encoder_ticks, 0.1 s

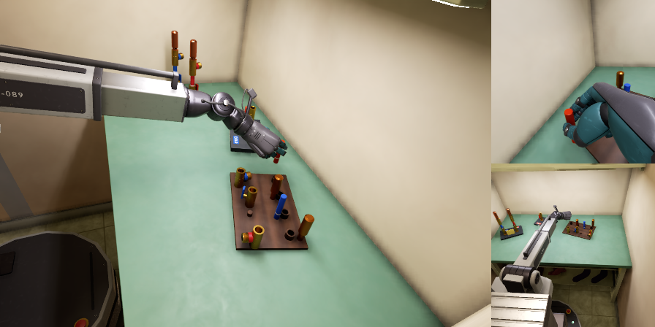R joints 6 81 166 -44 -32 116, 868 -137 117, 75 17 -64, 23 -97 1, 10, tips 16 33 122, 23 59 122, 6 58 123, -8 28 68, -17 30 58. Torso joints 634. Base. Camera 422 -683 605, 40 66 -64, 90 -41 15
2115,2970,166,1544,1683,3365,10,16,33,122,23,59,122,6,58,123,-8,28,68,-17,30,58,634,0,0,2048

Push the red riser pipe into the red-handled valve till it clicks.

2082,2994,164,1588,1676,3297,0,16,48,117,23,55,121,6,50,119,-8,28,65,-16,31,58,634,0,0,2048
